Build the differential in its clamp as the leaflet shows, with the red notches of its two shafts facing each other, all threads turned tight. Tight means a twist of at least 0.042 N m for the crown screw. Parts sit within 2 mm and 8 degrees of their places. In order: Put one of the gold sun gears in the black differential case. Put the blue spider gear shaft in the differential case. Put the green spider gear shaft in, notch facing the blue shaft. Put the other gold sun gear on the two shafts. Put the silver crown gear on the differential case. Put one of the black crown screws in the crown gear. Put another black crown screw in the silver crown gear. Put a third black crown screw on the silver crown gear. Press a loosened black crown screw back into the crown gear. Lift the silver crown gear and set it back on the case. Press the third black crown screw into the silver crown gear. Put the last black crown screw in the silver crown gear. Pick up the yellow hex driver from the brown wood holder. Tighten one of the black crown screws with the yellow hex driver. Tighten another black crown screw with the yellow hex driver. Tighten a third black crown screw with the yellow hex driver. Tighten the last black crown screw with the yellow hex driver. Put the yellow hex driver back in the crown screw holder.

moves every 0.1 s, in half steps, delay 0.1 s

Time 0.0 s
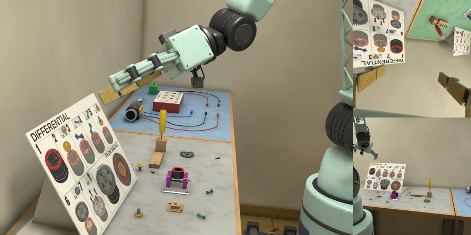C516 R464553484419542460524461411176e597419530

hold
B500499501
B500495504
B500489508
B500483513
B500478517
B500473521
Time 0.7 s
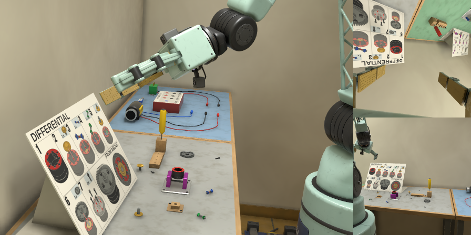C516 R466553484420542458526461411176e597419534

B499468525
B498463529
B497459532
B496454535
B494449538
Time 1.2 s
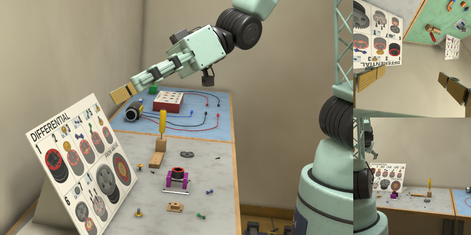C516 R474553486424542451534461414176e600419548

B492445541
B490442544
B487439546
B484436548
B481434549
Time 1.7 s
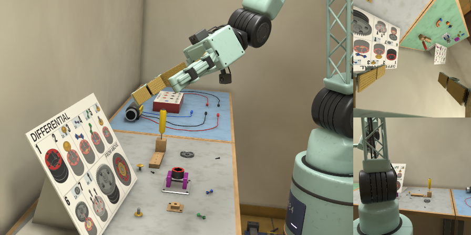C516 R491553491433542439547462421176e605419573

B478433550
B475433551
B472433552
B470433553
B467435552
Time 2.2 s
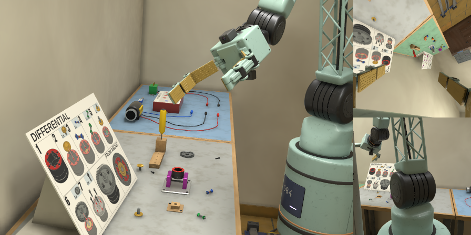C516 R514553501444542429560462430176e613419605

B464438551
B463440550
B462443549
B462447548
B462451546
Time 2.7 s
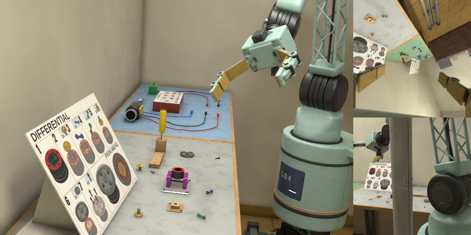C516 R547553519461542418574462445176e622419638

B462455543
B463459541
B464463539
B466468535
B469472532
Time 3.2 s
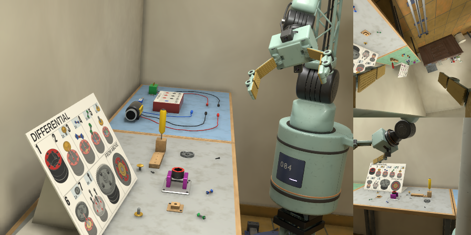C516 R573553534473542413581461456176e631419665

B473476528
B476480525
B479483521
B483487517
B487491513
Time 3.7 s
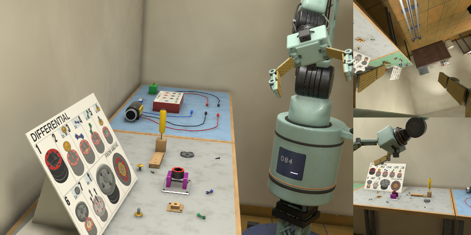C516 R595553548484542411586461466176e636419682

B492494509
B496497504
hold
hold
hold
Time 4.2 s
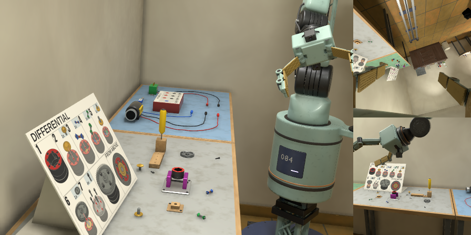C516 R601553551487542410587461469176e637419687

hold
hold
R489504504501506494460
R476512508502512486460
R455522515504522474460
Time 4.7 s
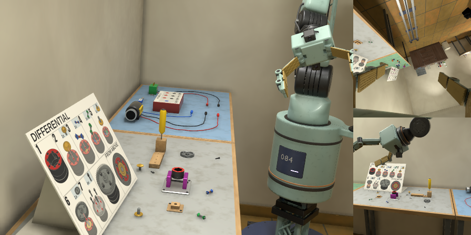C516 R600553552486543411586460468176e637419687

R434532522506534462460
R419538527507542457460
R412540530506548452460
R408542532504554452460
R407542534504556452460
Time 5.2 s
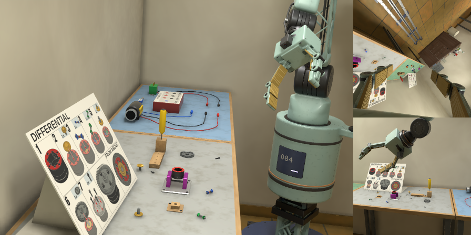C516 R582562558477553418552436444136e633419685

R407542534503556454460
R408540532501558456460
R408542532499560455460
R406540531499560457460
R406540531499560459460
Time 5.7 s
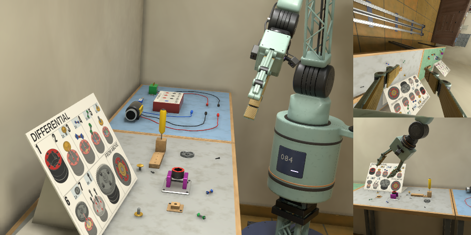C516 R560573566467565431493426433095e625422680

R408540532496562461467
R407542534494564461500
R408540532494564463500
R414536531493560466500
R420530530494554473500
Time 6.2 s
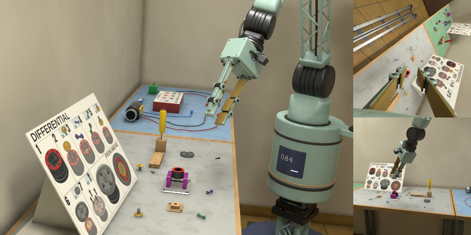C516 R536584574462577449432439458040e612426672

R418528531492552472500
R411534534491558470500
R405538537489562470500
R402542541489566470500
R402544539490568472500
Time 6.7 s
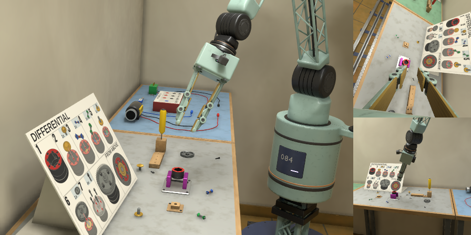C516 R512595582464586464407466513040e598433666

R403546537490568472500
R407550536490568474500
R416558533489564478500
R431558525492552485500
R452538519495536491500
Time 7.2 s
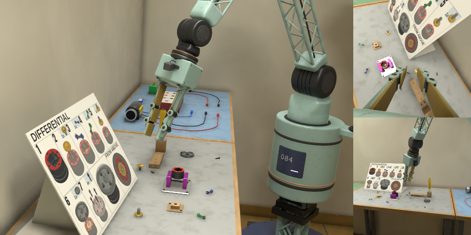C516 R488609591470592476427495568040e577444660

R476516510497522495500
R491502505
hold
R500500500
hold
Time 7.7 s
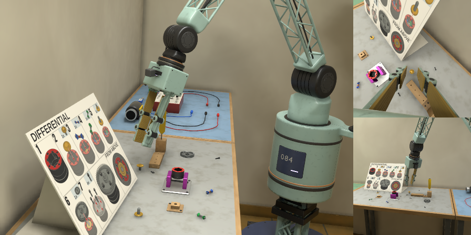C516 R481614594472594479441501581040e570449659

hold
hold
hold
R498508500500500500491
R498518500
R496532497
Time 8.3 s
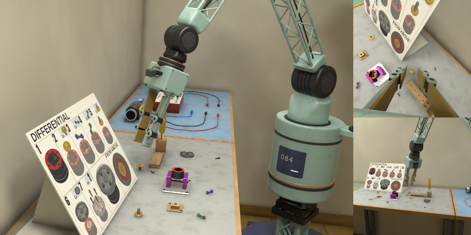C516 R481614594471593479441500581040e570449659

R494544497
R492554497
R492556497
R493546495500500502500
R494534497
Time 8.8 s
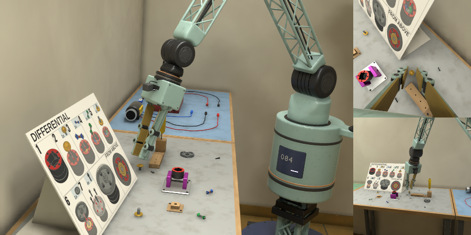C516 R479627593472593479441500581031e563456654

R496520497
R496510497
R498506500
R500502500
hold
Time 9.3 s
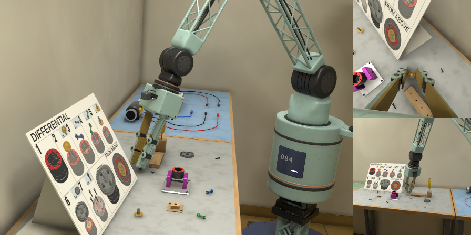C516 R478632592471593479441500581031e560459652

hold
R500500500500500500469
hold
hold
hold
hold
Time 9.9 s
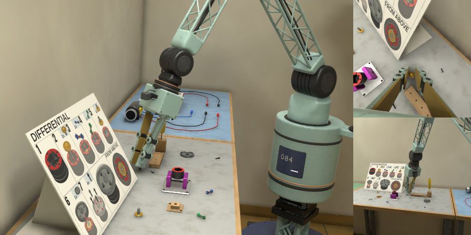C516 R478632592471593479441500581022e560459652

hold
hold
hold
R500478500
R505458497
R518452487500498498500
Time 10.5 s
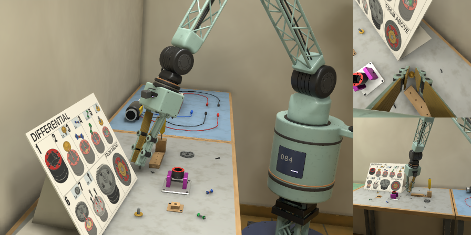C516 R478629592471593479441500581021e561458652

R531462469500494498500
R552458452502490500500
R569450438502488500500
R578446432500486498500
R578454430498486498500
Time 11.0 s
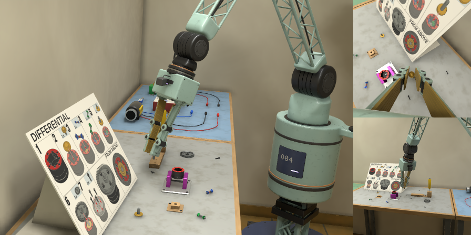C516 R491616580472593478435499576021e573451651

R576480433498486498500
R567506440498488498500
R546514457498492498500
R529502474496494497500
R514498490
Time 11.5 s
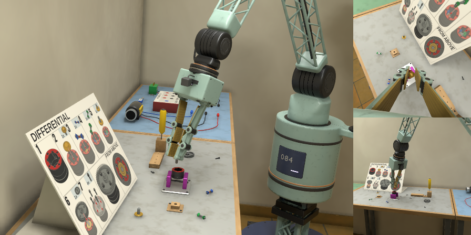C516 R508613565474593475428499569021e584448645

R505500497498498498500
hold
hold
hold
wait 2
R500508500
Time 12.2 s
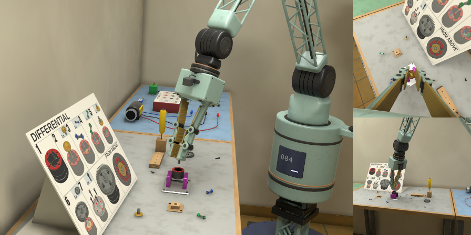C516 R509613564476593474427500568021e584447645

R500518500
R500530500
R500534502
R500530500
R500518500
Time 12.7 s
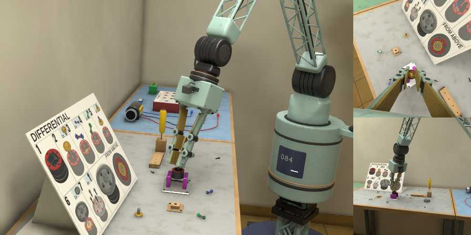C516 R508620565476593474427500568021e582450643

R500508500
R498506500
hold
hold
hold
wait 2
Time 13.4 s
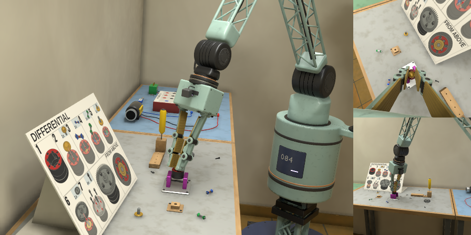C516 R508621565476593474427500568021e581451642

R500500500
R500498498
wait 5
R500500500500500500510
R500500500500500500503
hold
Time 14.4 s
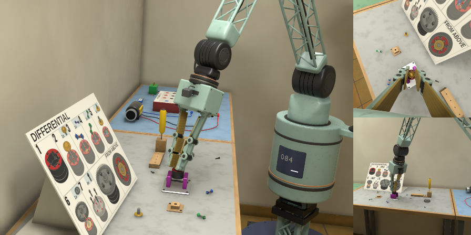C516 R508621564476593474427500568021e581451642

hold
hold
hold
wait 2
R500480500500500500506
R504464499
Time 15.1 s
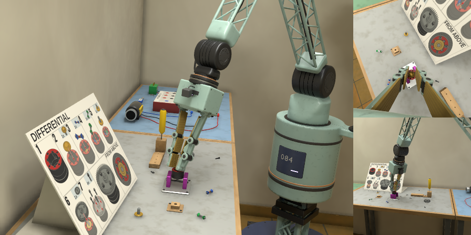C516 R508621564476593474427500568025e581451642

R519470497505500495500
R534490491510500489500
R559508485517502483500
R578518480524502476500
R582536479527502474500
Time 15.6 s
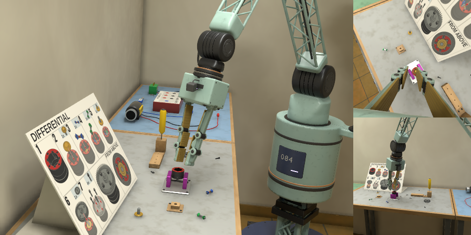C516 R516616563482596480428501569031e585449641

R576546482526502478500
R559536487519500483500
R536518492512500488500
R514504498
R504502499
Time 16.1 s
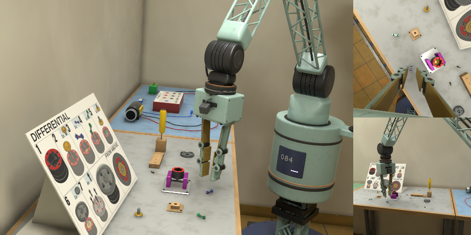C516 R533624558498600500429499570031e585458627

hold
hold
hold
hold
hold
R500516500500500500489
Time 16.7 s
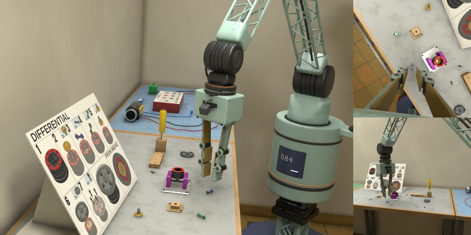C516 R534624558500600500429500570031e585459627

R500534500
R500550498
R500550498
R500538500
R500520500
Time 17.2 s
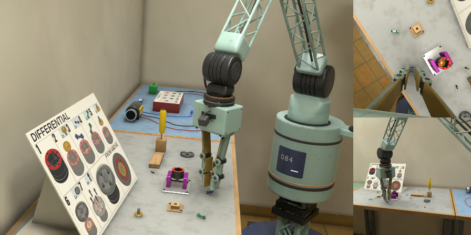C516 R534634558500600500429500570020e582463623

hold
R500502500
hold
R500500500500500500481
hold
hold
